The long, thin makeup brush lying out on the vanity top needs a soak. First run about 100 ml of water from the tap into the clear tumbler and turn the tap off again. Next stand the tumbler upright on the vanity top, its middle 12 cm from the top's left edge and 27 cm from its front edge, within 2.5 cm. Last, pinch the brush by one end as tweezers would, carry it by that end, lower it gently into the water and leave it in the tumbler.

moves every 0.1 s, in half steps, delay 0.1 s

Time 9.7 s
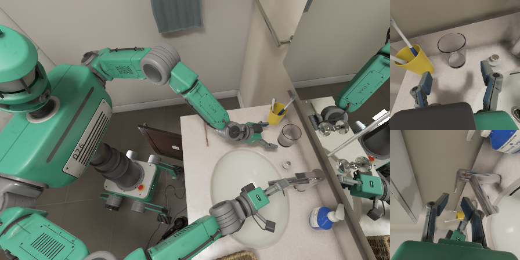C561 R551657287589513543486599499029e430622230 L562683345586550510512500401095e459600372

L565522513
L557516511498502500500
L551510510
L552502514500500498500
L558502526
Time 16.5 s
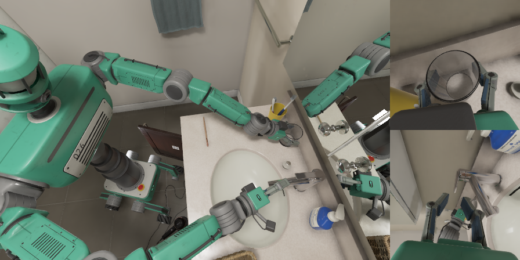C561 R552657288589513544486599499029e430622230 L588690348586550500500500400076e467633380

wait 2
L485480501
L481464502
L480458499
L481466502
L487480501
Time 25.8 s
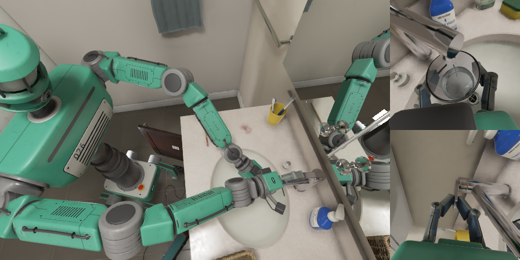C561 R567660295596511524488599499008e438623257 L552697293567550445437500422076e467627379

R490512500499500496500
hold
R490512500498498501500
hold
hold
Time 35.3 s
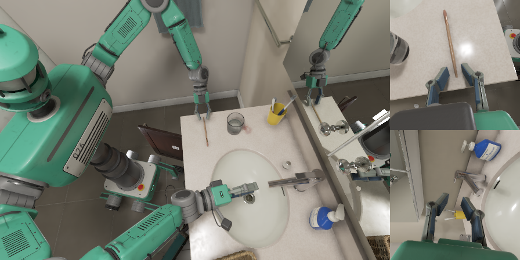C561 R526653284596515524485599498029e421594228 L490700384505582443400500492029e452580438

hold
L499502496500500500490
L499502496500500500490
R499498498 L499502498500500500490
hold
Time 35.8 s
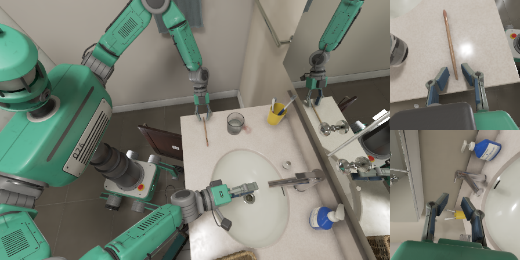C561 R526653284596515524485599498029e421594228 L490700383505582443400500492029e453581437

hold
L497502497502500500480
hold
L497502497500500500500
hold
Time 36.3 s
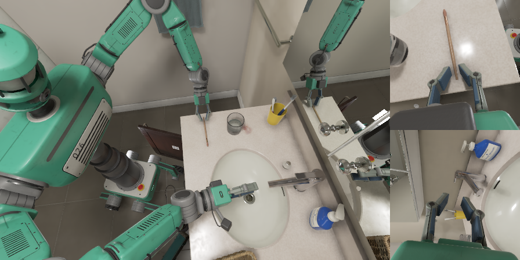C561 R526653284596515524485599498029e421594228 L490700383505582443400500492019e453581437

hold
hold
hold
hold
hold
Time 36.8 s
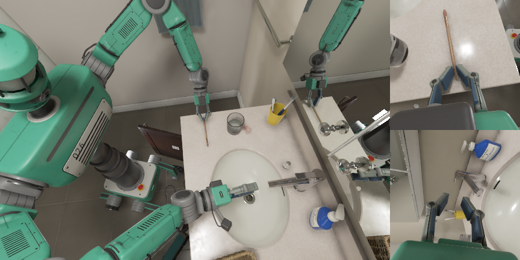C561 R526653284596515524485599498029e421594228 L490701383505582443400500492007e453581437

L496480499e495490497
L496460499
L498450500
L499456498
L497474497
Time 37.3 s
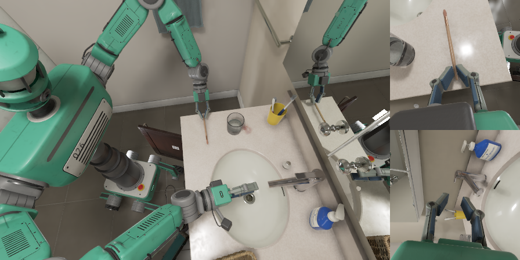C561 R526653284596515524485599498029e421594228 L490693383505582443400500492007e449575435

hold
hold
L498496500
hold
Le502508509
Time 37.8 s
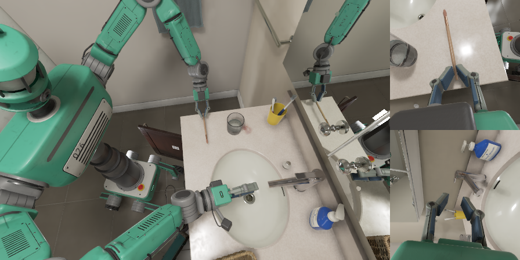C561 R526653284596515524485599498029e421594228 L489692383505582443400500492007e449574435

Le502512519
L498496500e502510517
L502482499506494501500
L507466497511488505500e490460438
L509446496516482510500e478438392
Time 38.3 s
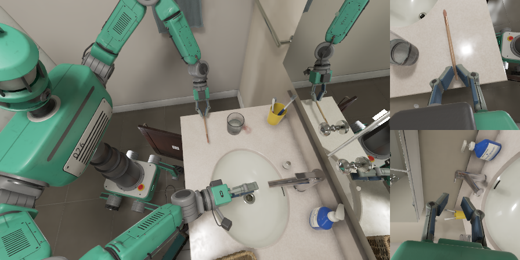C561 R526653285596515524485599498029e421594228 L490690383506583445401499489007e448574437

L513434497520478511500
L515426497524474512500
L517424498525474514500
L517428498525472514500e457476369
L517434498524472514500
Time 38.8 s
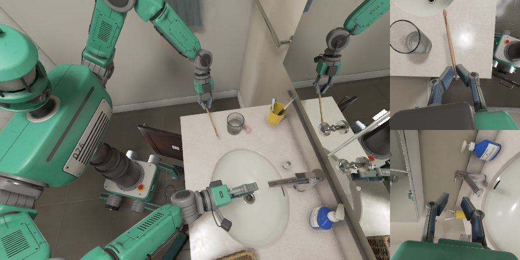C561 R526653284596515524485599498029e421594228 L494672382506593464406493467007e437558405

L516438500524472514500
L517444498524474514500
L515450497524474514500e492520430
L515456499524472514500e501524445
L516460502524472514500e507528452
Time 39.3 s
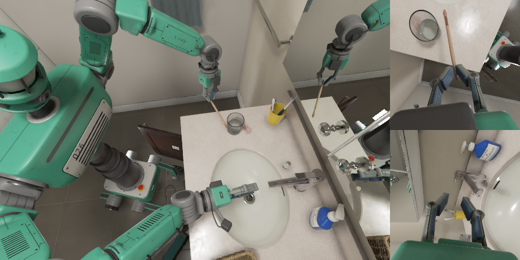C561 R526653284596515524485599499029e421594228 L499658382500599486419492442007e428558379

L516462502524474514500e516526469
L516462502524474514500e521520490
L516464500524472514500e528520502
L517480496522476513500e538528505
L522498493520482513500e546540494
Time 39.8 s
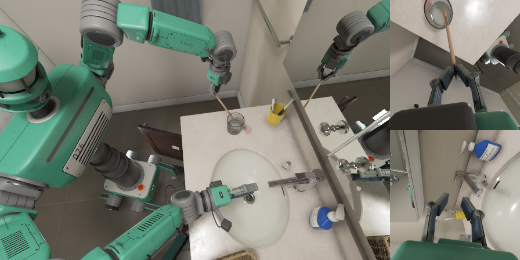C561 R526653284596515524485599499029e421594228 L505648381487599508438498422007e432564373

L523520489514488511500
L524536487508494510500
L522544485506498508500
L522546485505500505500
L520544486505502505500
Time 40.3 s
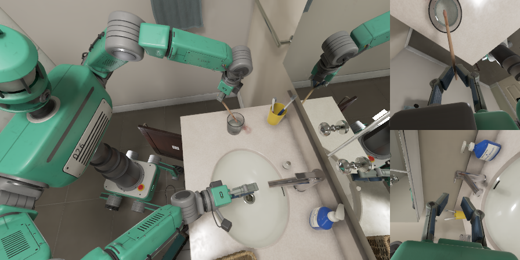C561 R526653284596515524485599498029e421594228 L511656378477596516443500418007e441574370

L517542488503500505500
L512534491501500502500
L507524496
L502518499
L498516500499500498500
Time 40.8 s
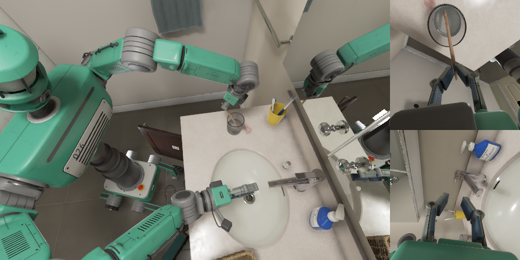C561 R526653284596515524485599499029e421594228 L515666375475595518442500418007e448584368

L498508500
hold
L498498501
hold
hold
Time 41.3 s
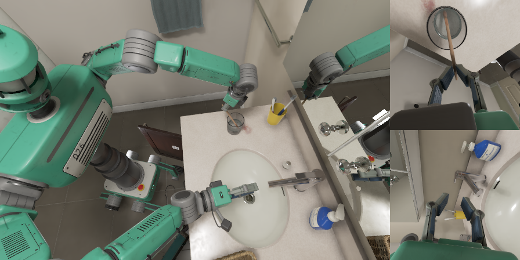C561 R526653284596515524485599499029e421594228 L515668375476595518442500418007e448585368

hold
L497496503
hold
L497498503
L497498503
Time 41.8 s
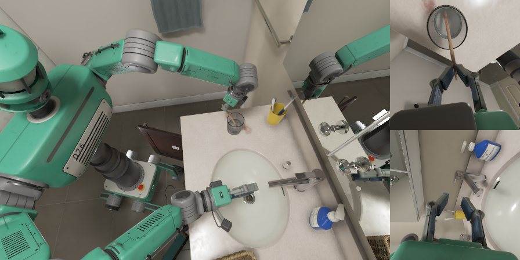C561 R526653284596515524485599499029e421594228 L515668375475595518442500418007e448584368

hold
hold
L498496501500500500521
hold
hold
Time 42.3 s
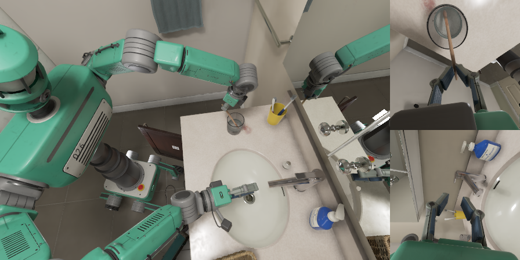C561 R526653284596515524485599499029e421594228 L515668375475595518442500418007e448584368

hold
hold
hold
L495490505
L485474511
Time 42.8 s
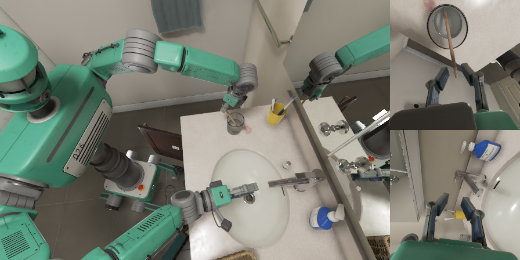C561 R526653284596515524485599499029e421594228 L515668375475595518442500418029e448584368

L471466526500500500540
L456474549500500500540
L445486567500500500540e476458517
L443494575e479460522
L449496568e483470519
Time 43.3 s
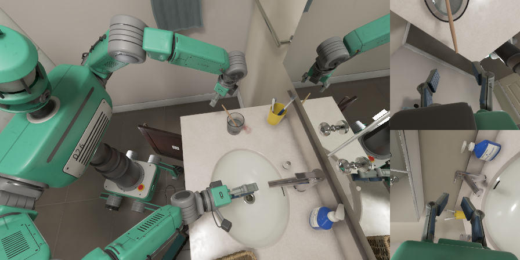C561 R526653284596515524485599499029e421594228 L505663387476595518442500418069e442575369

L462498549e491482512
L477498529
hold
hold
L498496501
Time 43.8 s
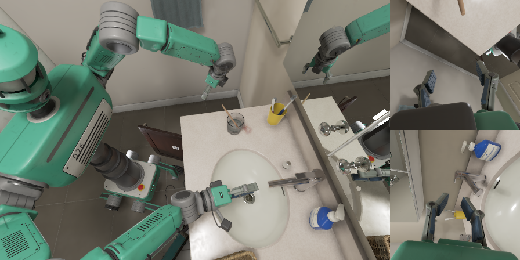C561 R526653284596515524485599498029e421594228 L498663396476595518442500418082e438569372

hold
hold
L498498500
hold
hold
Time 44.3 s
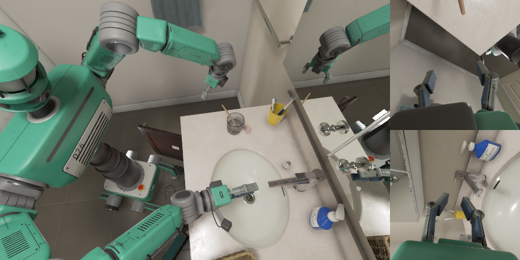C561 R526653284596515524485599498029e421594228 L498663396475595518442500418082e438569372

hold
hold
hold
hold
hold
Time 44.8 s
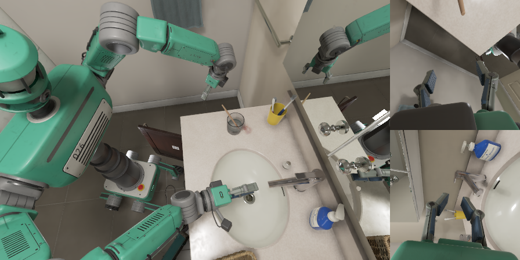C561 R526653284596515524485599498029e421594228 L498663396475595518442500418082e438569372

hold
hold
hold
hold
hold
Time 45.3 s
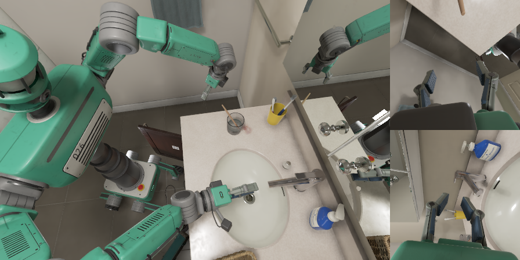C561 R526653284596515524485599498029e421594228 L498663396475595518442500418082e438569372

done
